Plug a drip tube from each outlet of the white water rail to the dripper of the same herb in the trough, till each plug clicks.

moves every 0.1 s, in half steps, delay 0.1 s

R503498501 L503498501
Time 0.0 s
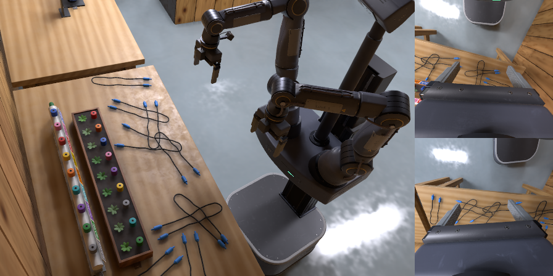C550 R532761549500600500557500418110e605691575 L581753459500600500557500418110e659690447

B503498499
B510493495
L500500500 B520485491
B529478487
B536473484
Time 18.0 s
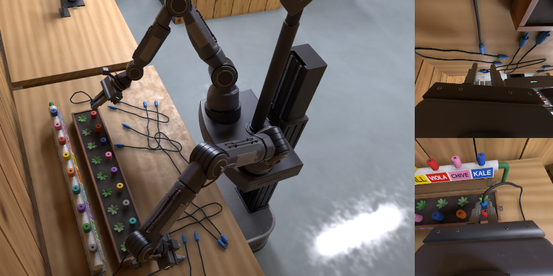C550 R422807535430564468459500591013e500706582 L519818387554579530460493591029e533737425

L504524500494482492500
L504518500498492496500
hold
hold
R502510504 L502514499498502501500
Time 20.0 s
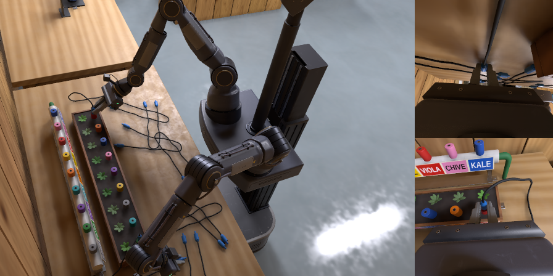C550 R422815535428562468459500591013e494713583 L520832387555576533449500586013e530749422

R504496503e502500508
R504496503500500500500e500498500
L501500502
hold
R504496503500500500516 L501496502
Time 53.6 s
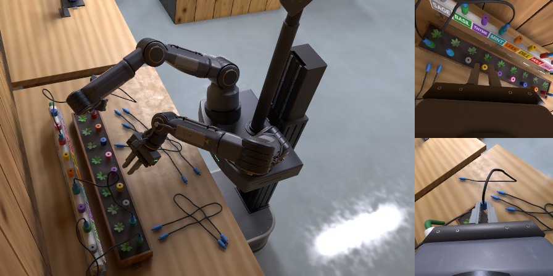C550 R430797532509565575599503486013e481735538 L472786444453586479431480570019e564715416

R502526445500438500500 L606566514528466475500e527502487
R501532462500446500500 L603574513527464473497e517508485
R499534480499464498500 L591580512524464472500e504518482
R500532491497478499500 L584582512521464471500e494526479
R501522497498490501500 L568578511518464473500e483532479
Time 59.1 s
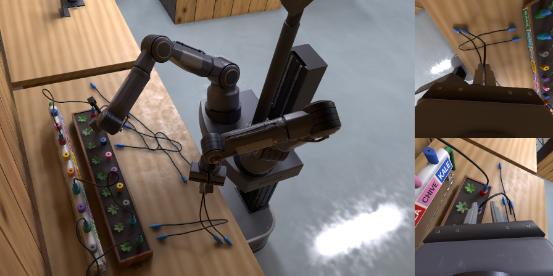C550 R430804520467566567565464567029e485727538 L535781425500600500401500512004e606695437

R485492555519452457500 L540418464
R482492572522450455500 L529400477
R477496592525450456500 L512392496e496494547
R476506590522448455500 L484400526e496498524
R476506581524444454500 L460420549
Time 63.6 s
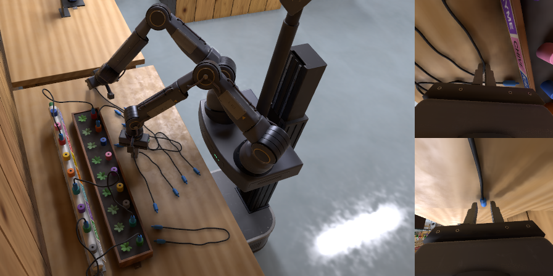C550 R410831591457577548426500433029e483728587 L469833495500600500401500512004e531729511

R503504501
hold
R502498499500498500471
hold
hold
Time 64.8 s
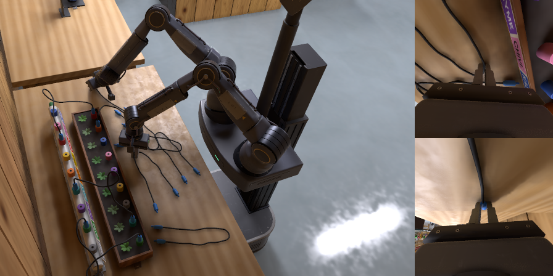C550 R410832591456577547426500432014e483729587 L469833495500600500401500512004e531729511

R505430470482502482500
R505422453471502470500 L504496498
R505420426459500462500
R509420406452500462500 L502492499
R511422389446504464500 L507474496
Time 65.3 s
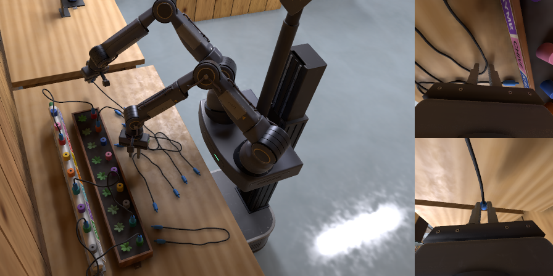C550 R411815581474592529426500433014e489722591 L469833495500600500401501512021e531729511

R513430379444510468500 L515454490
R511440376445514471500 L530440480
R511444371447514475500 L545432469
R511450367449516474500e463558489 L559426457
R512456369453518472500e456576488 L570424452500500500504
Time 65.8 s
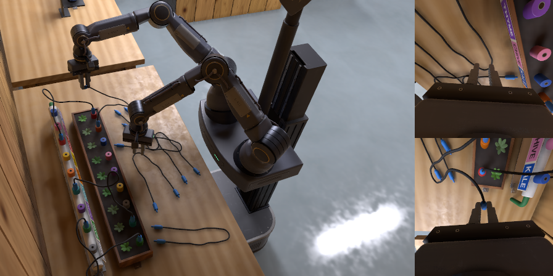C550 R412797548501598480419489442014e484729590 L475821490500600500401500512021e538719509

R511462371454520471500e457580481 L576428446
R511466367456520471500e462580470 L579432443500500500505
R513470366459520471500e465576462 L581438439
R512474369462520472500e472566458 L583444438499500498507
R510478372469522478500e478552457 L586446439
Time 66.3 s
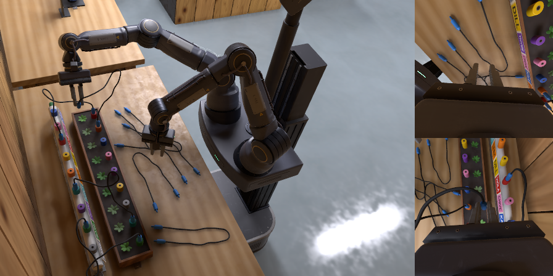C550 R415787512518578440408492462014e473749584 L494802476499600500401499512026e556701502

R511484369478522482500e484538450 L589448437
R511490374488522490500 L588456435
R512494373494524496500 L589460433
R511500376498526501500 L589466433
R510508381501528502500 L592472434e575484462
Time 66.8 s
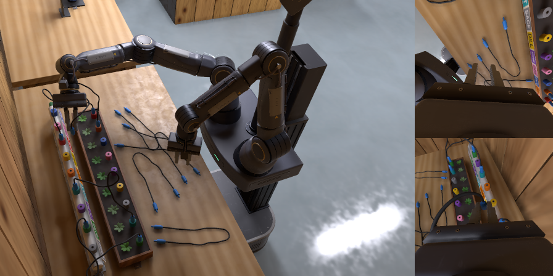C550 R417783477514563423401501483014e469757570 L518789458500600501401500512028e577690490

R508518395502530504500 L595480430e573490468
R507526420500528504500 L592490434e559494475
R505532448499520503500 L580506444e538496483
R504532471501514502500 L564520454e519498484
R500522491501508502500 L542528468e503498483
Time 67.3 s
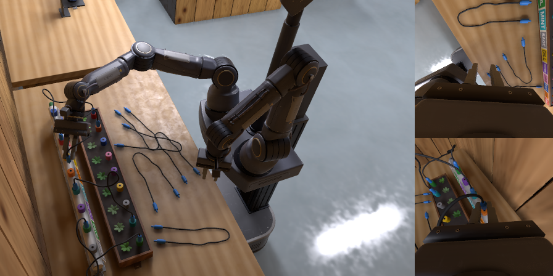C550 R418788451495563422400500507014e469756559 L541786441500600501401500512028e595687481

L523528484498500501500
L508516494
L504504498
hold
hold
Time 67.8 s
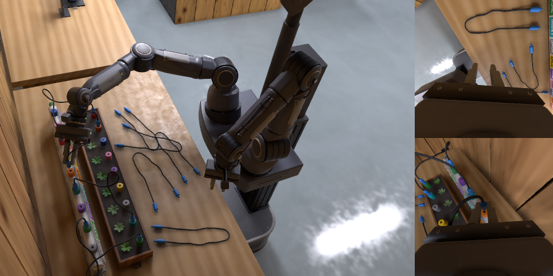C550 R418791450492563423401500510014e469756558 L547792436500600500401500512028e596686477

hold
hold
L501498502
R501498502
L502500504
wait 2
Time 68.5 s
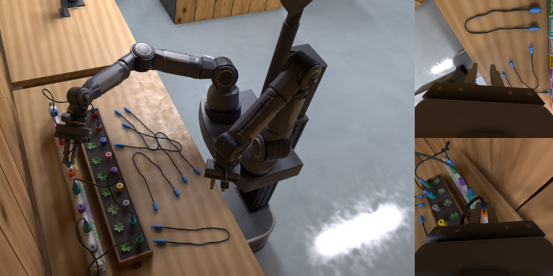C550 R418791450492563423401500510014e469756558 L547792436500600500401500512028e596687477

hold
R505508502
R508518503
R505522502
R503520501
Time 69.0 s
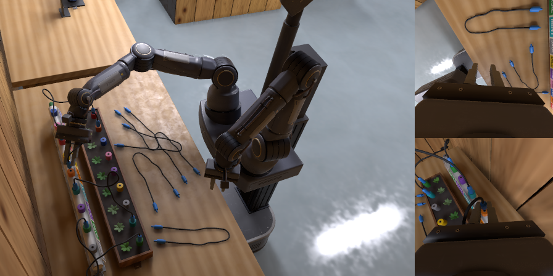C550 R419794450492563423401500511014e469757559 L547792436500600500401500512028e596687477

R503520501
R503522501
R502530504504500498500
R503542505510500497500
R503548505513500498500
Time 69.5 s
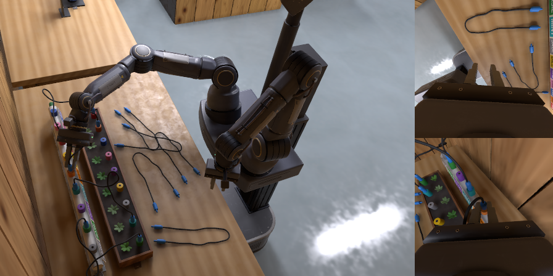C550 R419798450491562422401499511014e469760560 L547792436500600500401500512028e595686477

R504554507514500497500
R504554507
R504544507
R503534505510498497500
R502520504505498497500
R504508503504498498500
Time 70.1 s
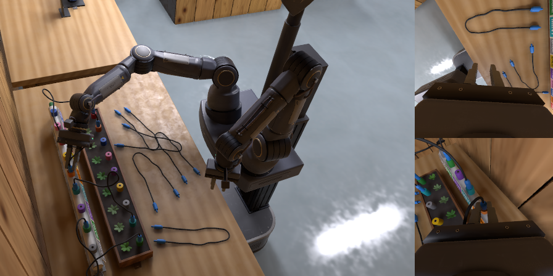C550 R419799450491563423401499511014e469760559 L547792436499600500401499512028e595686477

R503496501502498499500
R503494501
R503494501500500500500
hold
L503498501
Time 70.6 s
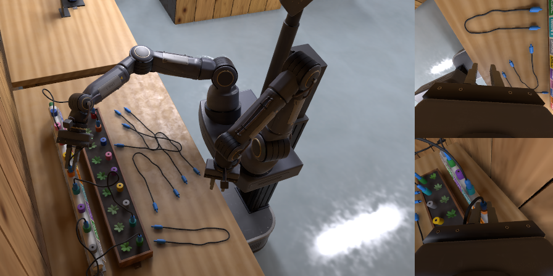C550 R419799450492563423401500510014e469760559 L547792436500600500401500512028e596687477

R504494503498500501516
R504496503500500500500
R503500501
R504498503
hold
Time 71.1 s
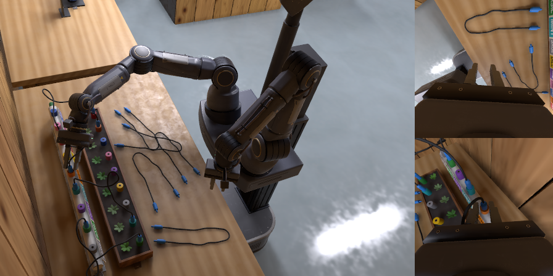C550 R419799450492563423401500510023e469760559 L547792436500600500401500512028e596687477

R501498506
R502494508
R504480521
R505468538e502476535
R506452557e506464553
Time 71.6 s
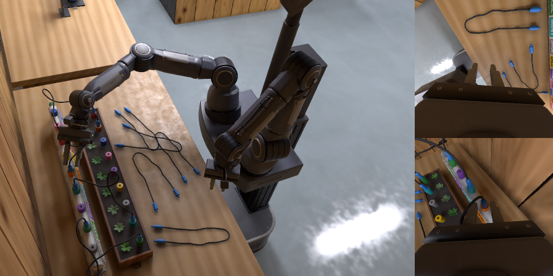C550 R419796454492563423401500510030e469759562 L547792436500600500401500512028e595687477

R507442572
R510432582
R513426588499500498500
R520426575500504491500
R528430560501512479500
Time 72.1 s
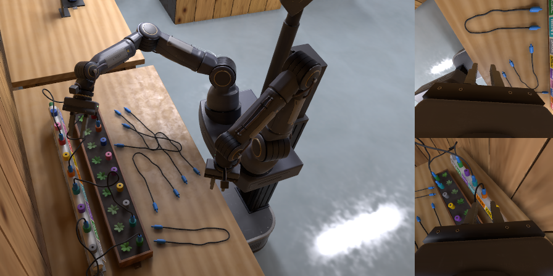C550 R421779474492563423401501511030e473748580 L547792436500600500401500512028e596687477

R537448529501524462500
R546472502503534447500
R555490481504540442500e507474492
R562498471505542439500e504486489
R569510463504542442500e501488484
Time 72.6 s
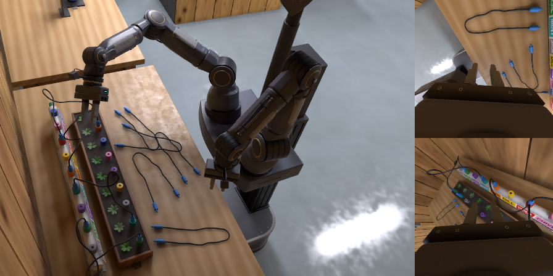C550 R432770478497566425414536535030e478737586 L547792436500600500401500512028e595686477

R576518455506544441500
R579526452509544442500e503480470
R584536444509544442500e497488463
R584544444510544444500e499486458
R586550444512546443500e498490452
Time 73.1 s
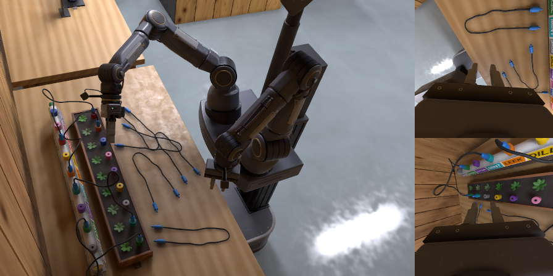C550 R454777464506570429472569566030e479732579 L547792436500600500401500512028e595686477

R588556443512546445500e497496445
R584562444513546446500e500494437
R580566449515546445500e501496435
R577568453515548445500e498506434
R572570457516548447500e498512434
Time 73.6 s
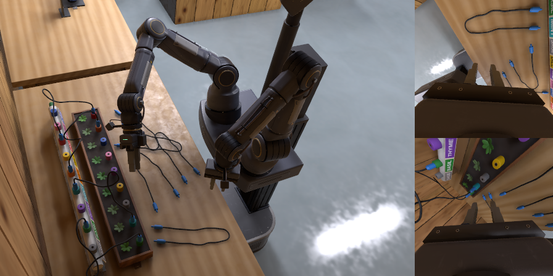C550 R477795448514574434539557572030e478730563 L547792436500600500401500512028e595686477

R565570461519548448500e498520434
R557568467520548450500e498524438
R549566473520548450500e497530445
R536556482518544455500e498526456
R523546488516534465500
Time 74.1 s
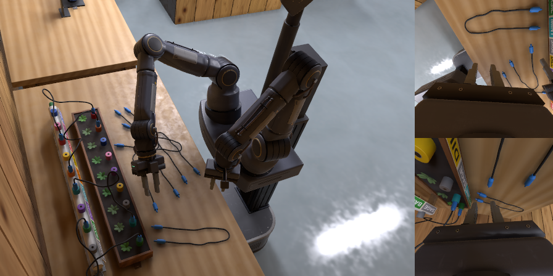C550 R492814438522576439586515549030e478736546 L547792436500600500401500512028e595686477

R515536495510520479500
R510532497504510491500
R504518500
hold
hold
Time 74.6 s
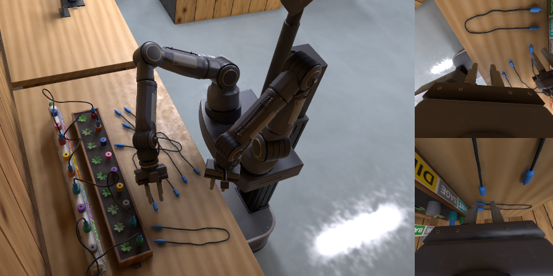C550 R495822437524577440593500537030e477740540 L547792436500600500401500512028e595686477

hold
R500514500
R498532501
R499540503
R501534502
R501524502
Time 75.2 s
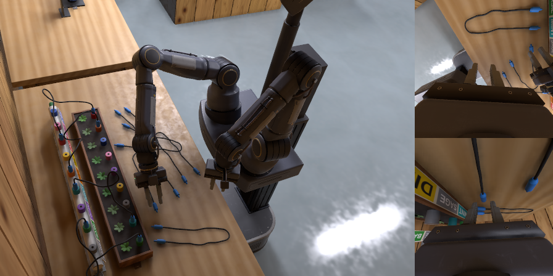C550 R495828437524577440593500537030e476744539 L547792436500600500401500512028e595686477

R501516502
hold
R501502502
R501500502500502500471
hold
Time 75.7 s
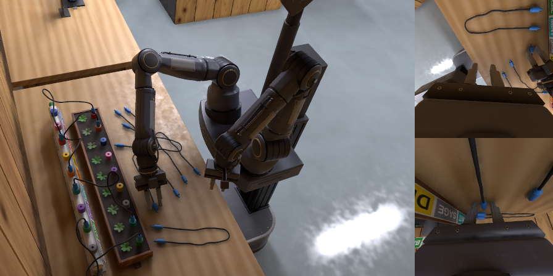C550 R495832437524576440593500537030e476746538 L547792436500600500401500512028e595686477

hold
hold
hold
hold
hold
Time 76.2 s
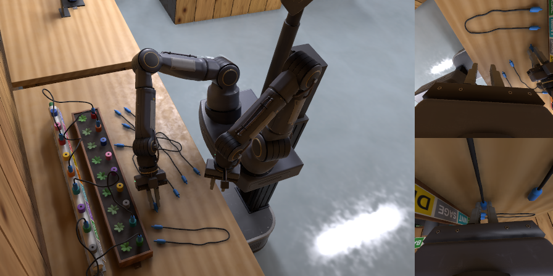C550 R495832437523577440593500536013e476746538 L547792436500600500401500512028e595686477

hold
R500476500504500503500
R498452501511498504500
R495434503528498511500
R489428505543500519500
R480424505556500528500
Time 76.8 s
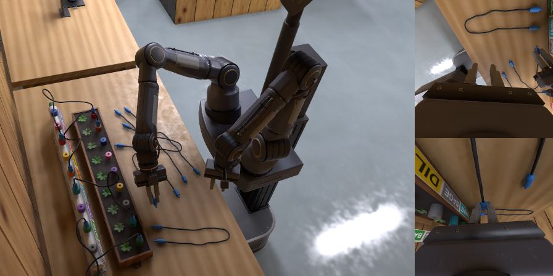C550 R493822437519586452593500537013e480737536 L547792436500600500401500512028e595686477

R473430509563498531500
R470436511565494537500
R465444515564490542500
R461450515562488543500
R459458516563486540500
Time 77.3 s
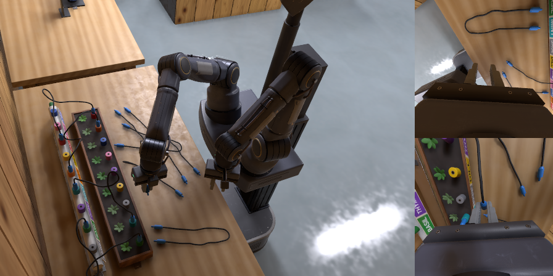C550 R485805440489599507590506544013e502727513 L547792436500600500401500512028e595686477

R457466517567482540500
R455472518566480538500
R448480522561476532500
R441488525555470529500
R446504522534470519500
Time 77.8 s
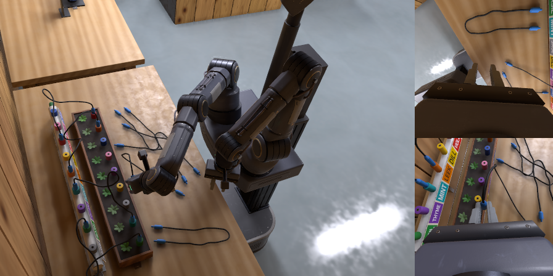C550 R472797444454571553577502563013e520749489 L547792436500600500401500512028e595686477

R455520518513472507500
R461526515501474502500
R472534512500478500500
R488538508500484500500
R497528504
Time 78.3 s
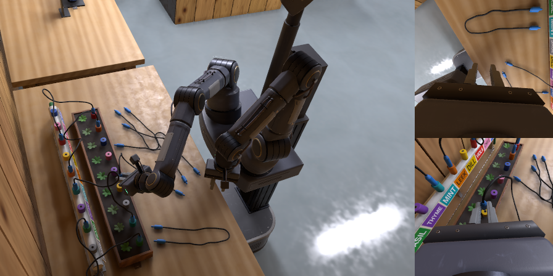C550 R461804448438563547560499580013e517744493 L547792436500600500401500512028e595686477

hold
hold
hold
hold
hold
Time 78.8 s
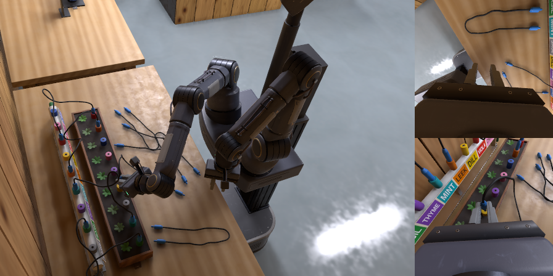C550 R461807448437563546559500581013e516744493 L547792436500600500401500512028e595686477

R500498504
hold
hold
hold
R500510504
R499520507
